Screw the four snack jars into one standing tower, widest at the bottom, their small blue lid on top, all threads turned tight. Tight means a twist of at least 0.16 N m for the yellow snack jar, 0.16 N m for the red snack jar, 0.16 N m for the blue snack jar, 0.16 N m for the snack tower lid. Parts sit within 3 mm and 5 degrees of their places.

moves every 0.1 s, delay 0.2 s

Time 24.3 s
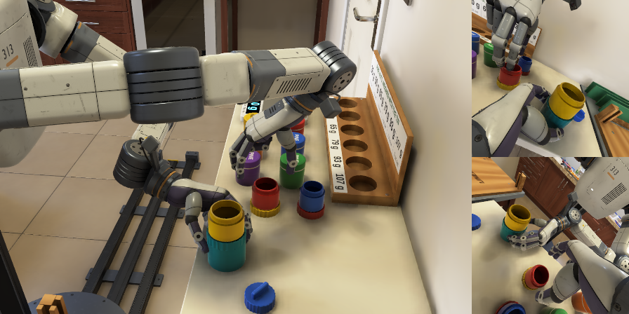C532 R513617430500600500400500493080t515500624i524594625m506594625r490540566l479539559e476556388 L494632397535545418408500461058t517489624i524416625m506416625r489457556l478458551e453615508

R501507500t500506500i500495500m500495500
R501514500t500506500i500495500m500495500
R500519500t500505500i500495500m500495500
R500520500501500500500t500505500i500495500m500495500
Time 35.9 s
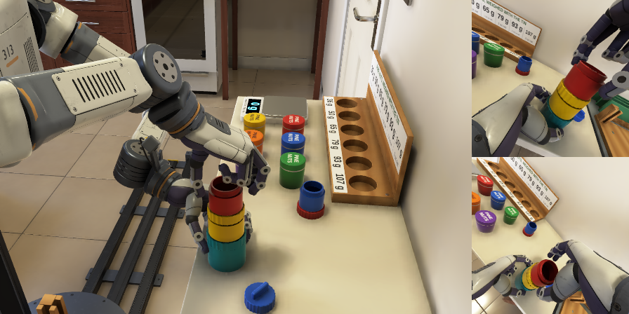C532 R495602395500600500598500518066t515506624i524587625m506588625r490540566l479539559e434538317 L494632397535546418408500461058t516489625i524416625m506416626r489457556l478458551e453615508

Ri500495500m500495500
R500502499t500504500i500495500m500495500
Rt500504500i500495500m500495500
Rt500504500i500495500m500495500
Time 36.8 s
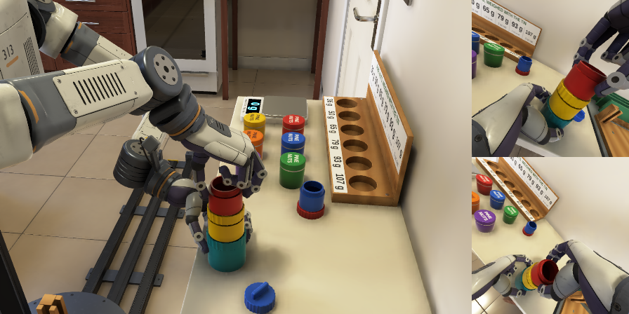C532 R496602395500600500598500518050t515512624i524577625m506577626r490540566l479539559e434538317 L494632397535546418408500461058t516490625i524416625m506416626r489457556l478458551e453615508

R500500500500502500500t501524496i499489498m500490497l501500497
R501500500500510500500t501524496i499487498m499488497r500500497
R501500500500521500500r500500497l501500498
R500500500500537500500r500500497l500500498e525483525
R500500500500550500500t503524495r500500497l500500498
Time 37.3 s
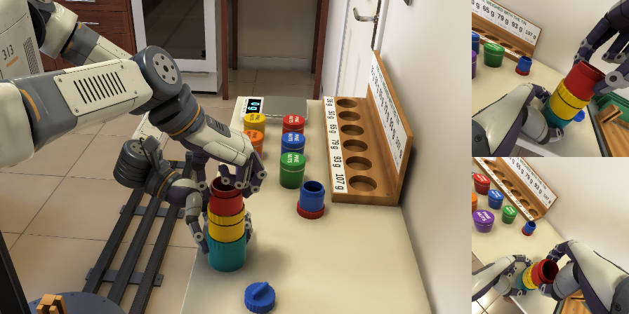C532 R496602395500600500599500514047t515515624i524577625m507577625r490540563l479540557e435538317 L494632397535546418408500461058t516489625i524416625m506416626r489457556l478458551e453615508

R500500500499557500500e540478547
R500500500499560500500r500501497l500501498
R500500500499559500500e534487548
R500500500500560500500
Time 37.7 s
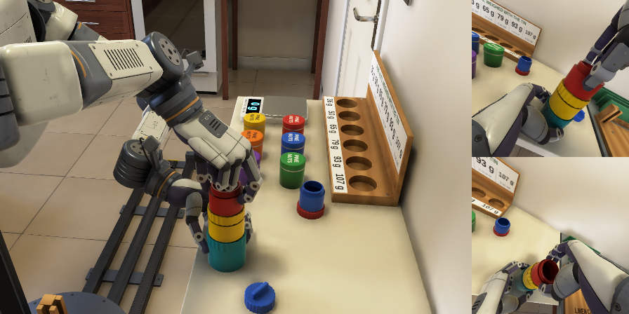C532 R495603394500600501593501464047t515515624i524576625m506576625r491540560l479540554e446531330 L494632397535546418408500461058t516489625i524416625m506416626r489457556l478458551e453615508

R500500500500560500500r499501498l500501498
R500500500500560501500e520501533
R500500500500559501500e513494532
R500500500500559501500r500502499
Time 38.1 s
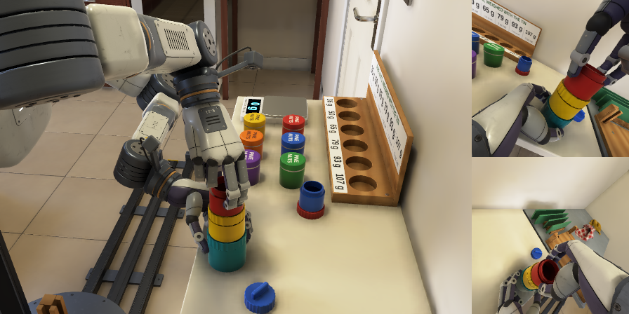C532 R495603395501600501530501405047t515515624i524576625m506576625r490541557l479541552e458528346 L494632397535546418408500461058t516489625i524416625m506416626r489457556l478458551e453615508

R500500500500560501500e508503515
R500500500500560501500
R500500500500560500500
R500500500500560500500
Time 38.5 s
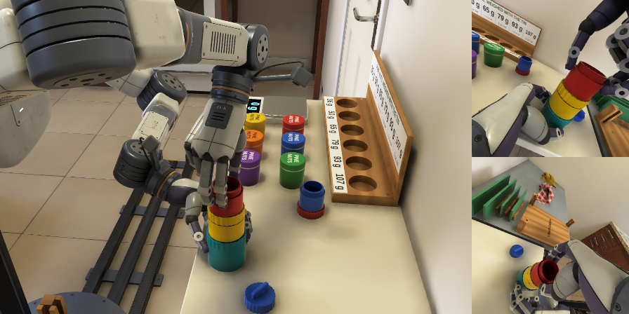C532 R495603395500600500453500412047t515515624i524576625m506576625r490543556l478541551e463528356 L494632397535546418408500461058t516489625i524416625m506416626r489457556l478458551e454616508

R500500500501560500500
R501500500501559500500
R501500500501560500500
R501500499501560500500
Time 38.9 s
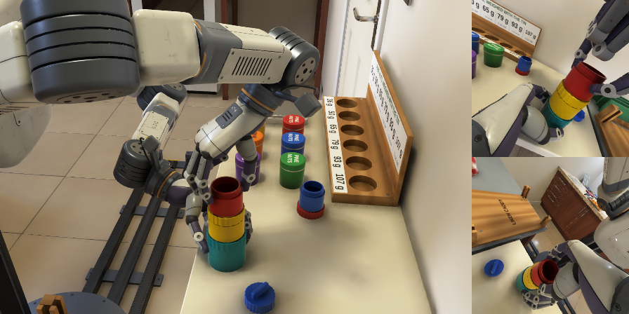C532 R495603395500600499407500463047t515515624i524576625m506576625r490543556l478541551e463532353 L494632397535546418408500461058t516489625i525416625m506416626r489457556l478458551e453615508

R501500499501560500500e476512456
R501500499501560500500
R501500499501560500500e465512453
R501500500501558499500e462510456
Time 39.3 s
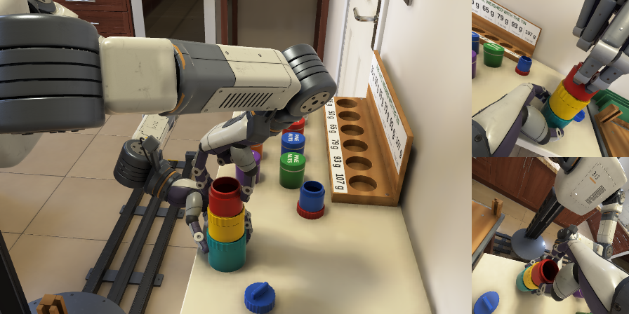C532 R495603395500600499409500541047t515515624i524576625m506576625r490543556l478541551e457535340 L494632397535546418408500461058t516489625i525416625m506416626r489457556l478458551e453615508

R501500500501548499500
R501499500502535499500t507524496m500488497e475507476
R501499500501520499500t510524496i497488498 Lt503467493
hold
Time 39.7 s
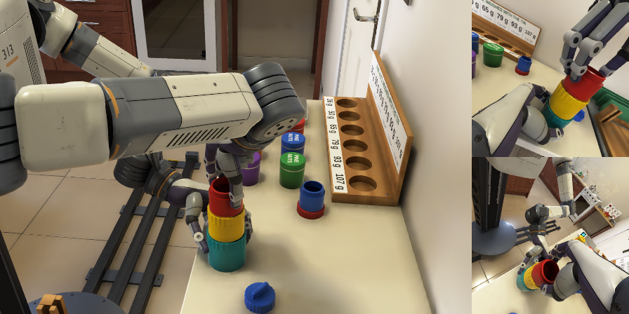C532 R495603395499600499470501595046t510515624i525576625m506577625r490543556l478541551e444538324 L494632397535546418408500461058t516489625i525416626m506416626r489457556l478458551e453615509

hold
Rt513524496
hold
Rt514524496
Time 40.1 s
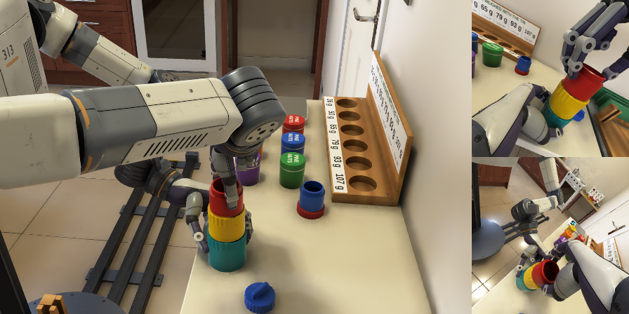C532 R495603395500600500486500599046t509516624i525576625m506577625r490543556l478541551e441539321 L494632397534546418408500462058t516489624i525416626m507415626r489457556l478458551e454615509

R501499500t515524495
hold
R501499500
Lt505469493m499517496
Rt515524495i496487498
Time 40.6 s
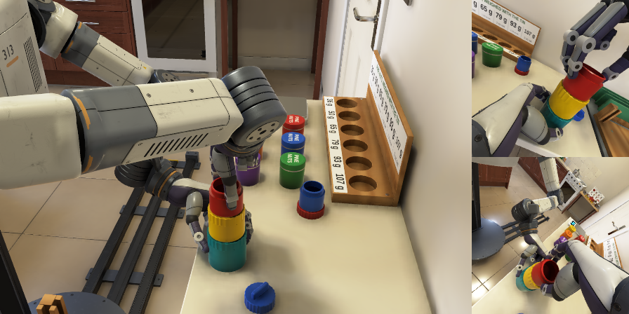C532 R495603395500600500485500599046t511516624i525576626m506577625r490543556l478541551e441540321 L494632397534546418407500462058t515488624i525415626m507415626r489457556l478458551e454615509

hold
hold
Rt508512499i498493499m500494499
R501498499t499500500i501500500m500499500
Rt499498500i500502500m500502500
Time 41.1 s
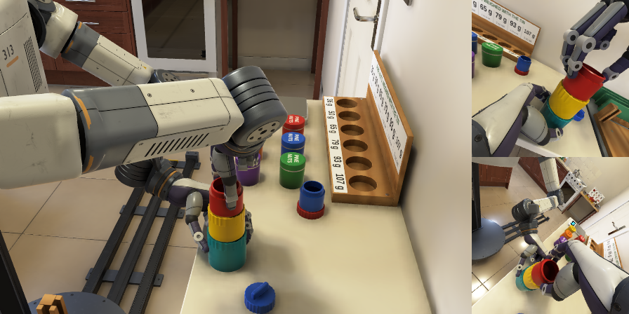C532 R495603395500600500485500599046t512516624i525576626m506577625r490543556l478541551e441540321 L494632397534546418407500462058t516488624i525416626m506415626r489457556l478458551e454615509

R500498500500501500500t500496500i500505500m500504500
R500494500500495500500t502491500i499511500m500510500r500499502l500499501
R500489500500487500500t503488500i499515499m500515499r500497503l501497503
R502482502500473500500t503491500i499510499m500510499r500498506l500498505
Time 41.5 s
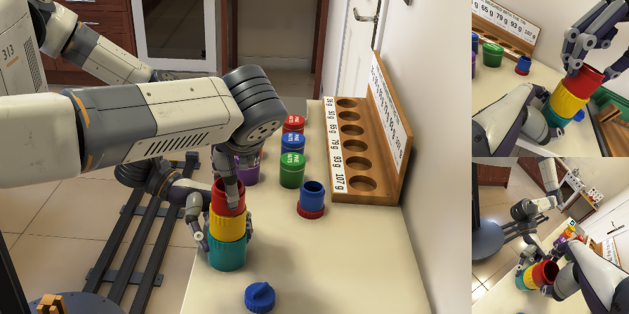C532 R496603395500600500486500599051t511513624i525579626m506580626r490543556l478541551e441539321 L494632397535546418408500461058t518489624i525416626m506416626r489457556l478458551e454615509

R505480505500461500500t502496500m500504500r500499504
R516488512500451500500i499500500m500499500l500500502 Lt501468493m500515497
R526502520500446501500r500501504l500501503
R533513527499443501500e556509579
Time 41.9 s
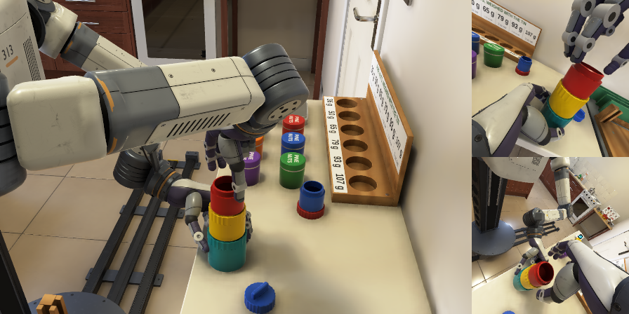C532 R496596395500600500455500589075t514502624i524592625m506592625r490540561l478539555e447538327 L494632397535546418408500461058t518489624i524416626m506416626r489457556l478458551e453615508

R536518530499442500500e549513587
R537519531500442499500r500500502l501500501e540517591
R536520530500443500500r500499501e528516594
R533519527499447500500e515505595 Lt500468493
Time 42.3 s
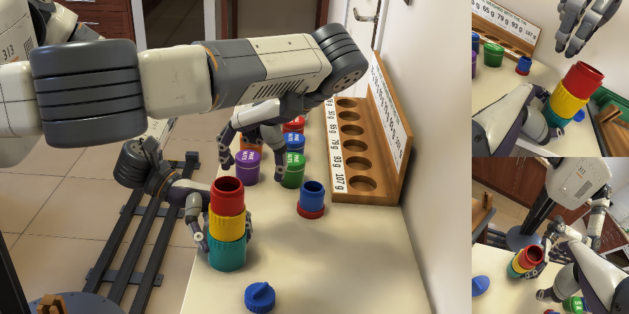C532 R506598403500600501411500545074t514502624i523591625m506591625r490541564l478540558e467541354 L494632397535546418408500461058t518489624i524416626m506416626r489457556l478458551e453616508

R531517525499451499500l500499501e503500592
R532514525499450498500e496509586
R535515527500446498500
R534518526499445499500
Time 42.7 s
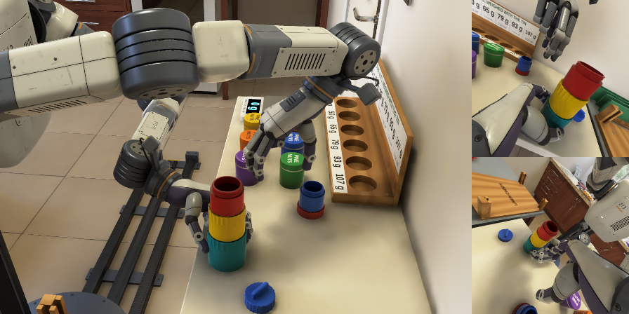C532 R519606414499600501404499472074t514502624i523591625m506591625r490540566l479540559e475545390 L494632397535545418408500461058t518489624i525416626m506416626r489457556l478458551e453615508

R530520522499448499500e495523529
R522519516499457499500e498508504
R514515509500469498500e503496488
R507511503500482498500
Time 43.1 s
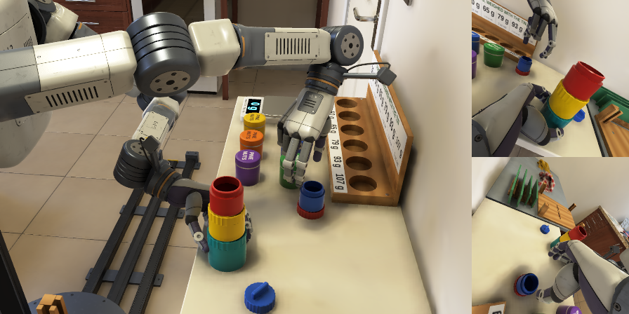C532 R533613425498600501451500413074t514502624i523591625m506591625r490540566l478539560e472555413 L494632397535545418408500461058t517489624i524416626m506416626r489457556l478458551e453615508

R503505501500491499500
hold
hold
hold
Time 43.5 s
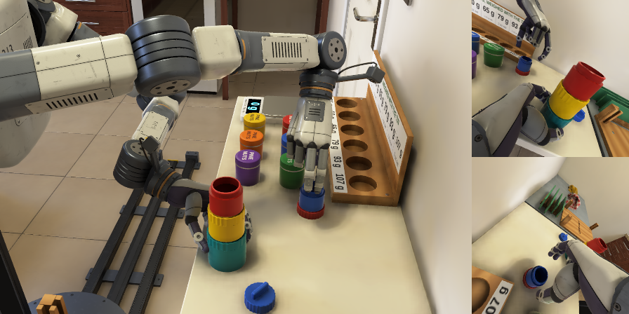C532 R536617427499600500479500402074t514502624i523591625m506591625r490540566l478539560e473554409 L494632397535546418408500461058t516489624i525416626m506416626r489457556l478458551e453615508

R501503500t501505500i500494500m500495500
R501507500
R500514500500500499500t500505500i500494500m500495500e503511497
R500519500t500505500i500494500m500495500e502514495
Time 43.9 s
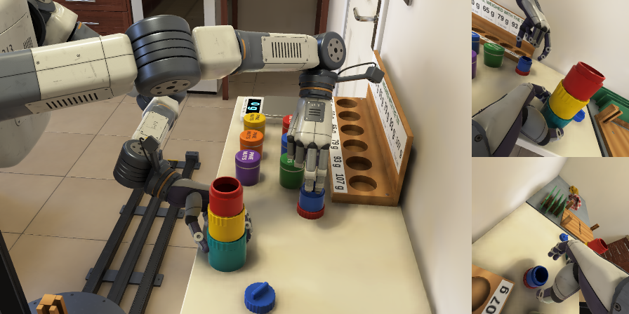C532 R536618427499600500480500402069t515504624i523588625m506589625r490540566l478539560e473554409 L494632397535546418408500461058t516489624i525416626m506416626r489457556l478458551e453615508

R500520500t500505500i500495500m500495500e503519497
R500518500t500505500i500495500m500495500e502517499
R500514500t500505500i500495500m500495500e500512499
R500510500t500504500i500495500m500495500e501508500
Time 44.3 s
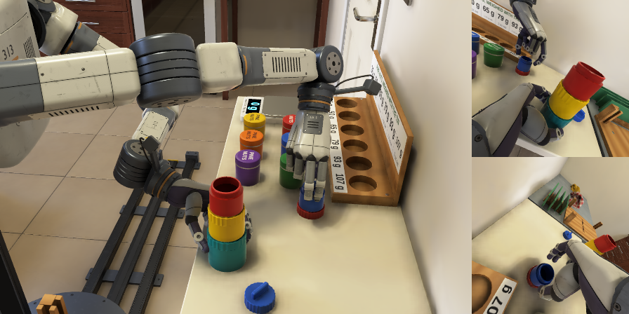C532 R537625427500600500480500402057t515510624i523581625m506583625r490540566l478539560e474559408 L494632397535546418408500461058t516489624i525416626m506416626r489457556l478458551e453615508

Rt500504500i500495500m500495500e500504501
Rt500504500i500495500m500495500
Rt500504500i500495500m500495500
Rt500499500i500496500m500495500
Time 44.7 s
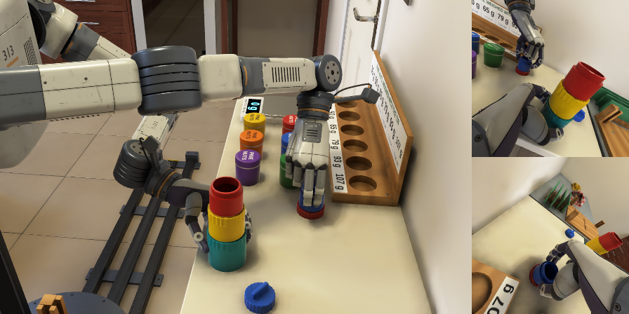C532 R536628427500600500480500402047t515515624i523576625m506577625r490540566l478539560e474563408 L494632397535546418408500461058t516489624i525416626m506416626r489457556l478458551e454616508

Rt500503500i500499500m500499500
Rt501512499i500497500m500497499r500500498l501501498
Rt501521497i500494499m500494498r500500497
Rt501521496i499491498m500491497l501500497
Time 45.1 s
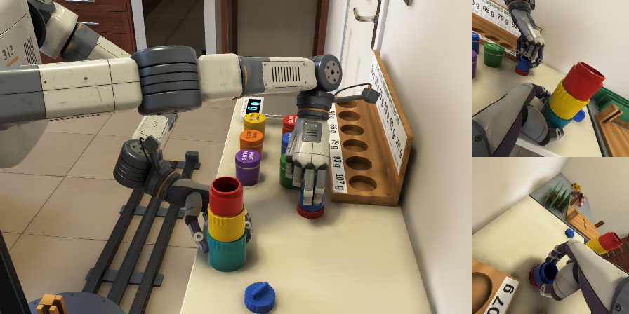C532 R536628427500600500480500402044t515515625i523573625m506574625r490540566l478539560e474563408 L494632397535546418408500461058t516489624i525416626m506416626r489457556l478458551e453616508

Rt501521495i499488497m500488496r500500497l500500497
Rm499488497r500500497
Rr500500497l500500498
Rr500500497l501501498
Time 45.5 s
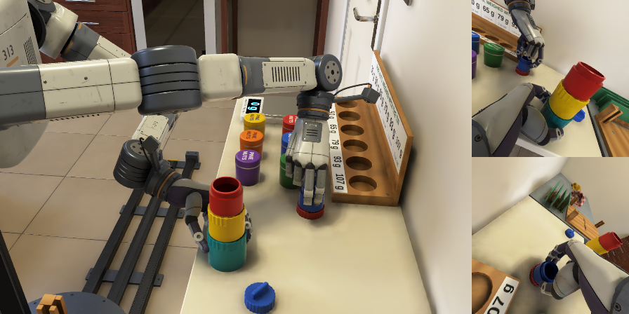C532 R536628427500600500480500402040t515518624i524573625m507574625r490540562l479539556e474563408 L494632397535546418408500461058t516489624i525416626m506416626r489457556l478458551e453616508

hold
R500501500t502522496r500501497l500501498
hold
hold
Rr499501499l500501498
